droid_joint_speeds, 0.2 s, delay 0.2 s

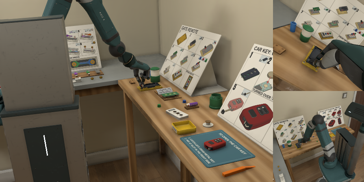R joints 68 20 134 -16 20, 262 -428 38, 22 -1 -97, 12 -99 4, 0, tips 15 40 125, 17 51 125, 7 44 67. Torso joints 549. Base. Camera -1242 -205 514, 94 -12 -32, -15 -99 -7

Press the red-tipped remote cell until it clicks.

[0.01, 0.02, 0.01, -0.02, 0.03, 1.00, 0.000, 0.011, -0.003, 0.001, -0.013, -0.006, 0.000, 0.000, -0.006, 0.001, 0.000, 0.000, 0.00]
